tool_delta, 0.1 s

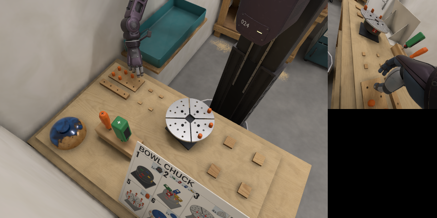R -101 752 649, 0 100 0, 17 0 -99, 28, tips 12 19 104, 20 59 106, 5 60 105, -9 34 55, -18 33 50. Base. Camera 854, 1 86 51, 100 -2 0

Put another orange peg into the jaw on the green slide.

R471470518501499506499t500500500i500500500m500500500r500500500l500500500 B500500500
